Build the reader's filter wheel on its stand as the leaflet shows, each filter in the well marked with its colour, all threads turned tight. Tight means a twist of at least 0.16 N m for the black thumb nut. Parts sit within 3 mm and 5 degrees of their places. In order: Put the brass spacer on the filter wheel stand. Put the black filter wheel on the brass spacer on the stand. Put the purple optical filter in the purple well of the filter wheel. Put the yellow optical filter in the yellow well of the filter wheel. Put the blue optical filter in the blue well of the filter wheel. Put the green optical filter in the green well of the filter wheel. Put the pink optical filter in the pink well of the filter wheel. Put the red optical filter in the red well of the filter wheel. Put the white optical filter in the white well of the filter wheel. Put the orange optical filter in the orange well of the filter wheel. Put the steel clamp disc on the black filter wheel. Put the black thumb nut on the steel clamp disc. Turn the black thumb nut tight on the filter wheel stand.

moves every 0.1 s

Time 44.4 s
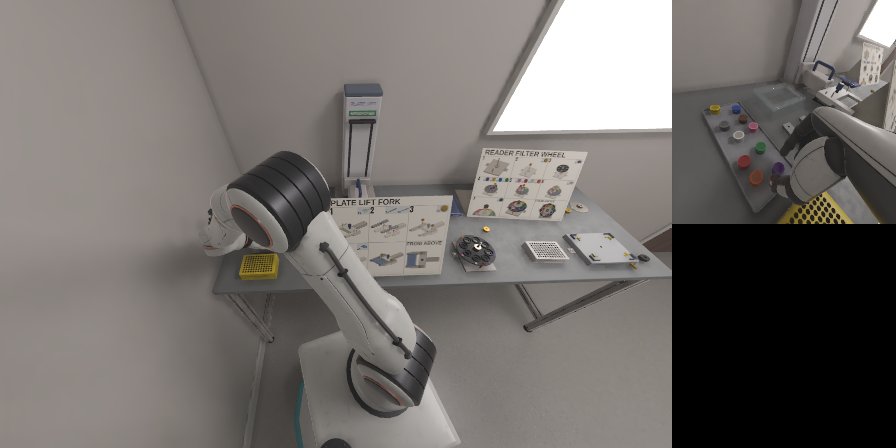C548 R435680385480594528581500559020t521538676i522596678m508561605r486557594l470556585e485549303

hold
R502500499t500501500i500498500
R504502499500500501500t501505499i501494499m499500498r500500498l500500498
R505503500t501501500i501498499m499500500r499500500l501500500
R504503500t500500501i500499500l500500501
R502504499t500501500i500499500l500500501
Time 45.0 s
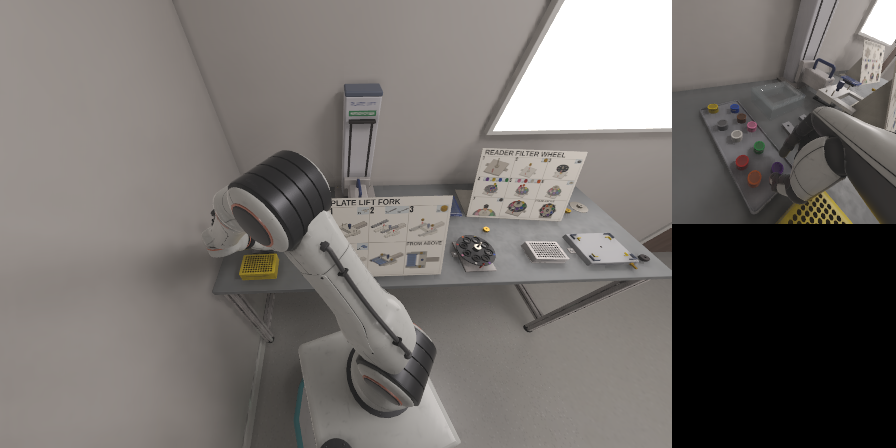C548 R436682385480594528581500559017t522539677i523594678m507561605r485557594l470556585e486549303

R502505499t500506499i501494499m500501497r500500497l500500497
R502505500t500499500i500501500m499501501r501500500l501500500
R501504500
R501504499t500496501i500504501r500500502
R501503499m499500501
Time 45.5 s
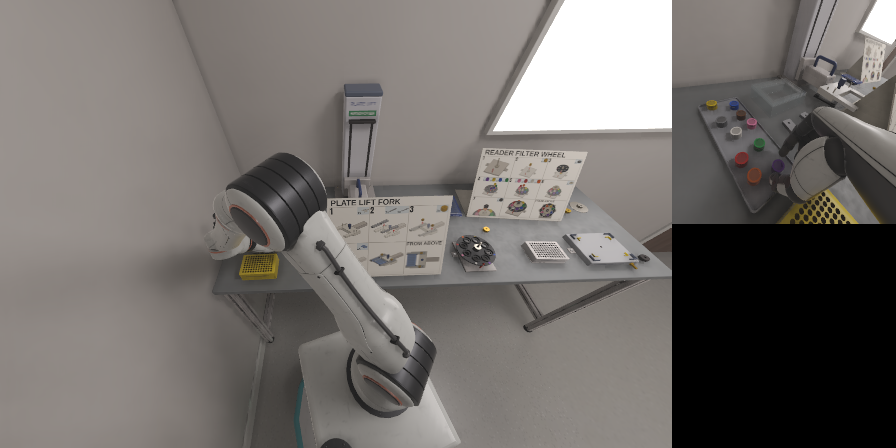C548 R437685385480594528581500559018t521539677i524594678m507562606r486557594l470556585e484550304

R501502499i501500500
R501502500
R501502500i501500500m499500500
R501501500
R501501499
R501502499m499500500
R501499500
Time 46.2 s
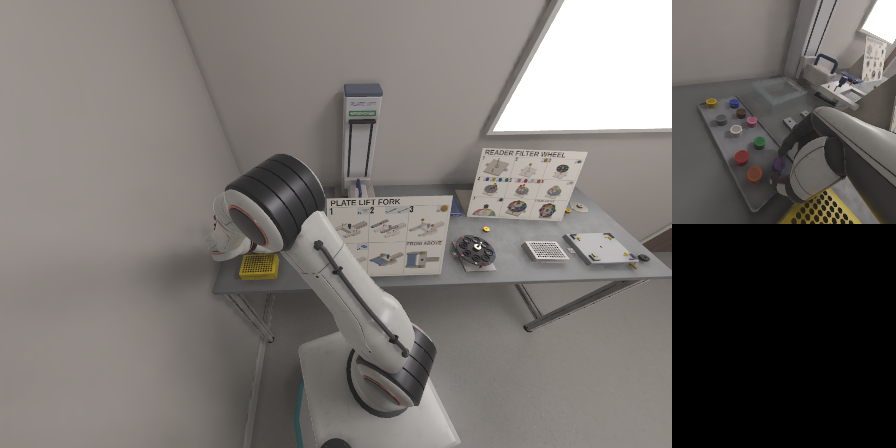C548 R436686385479594528581500559018t522539677i526594678m505562606r486557594l470556585e483551305

Rt499499500
Ri500501500
R501499499m499500500
Ri501500500
Rm499500500
Rm499500500
Rm499500500
R501498499m499500500
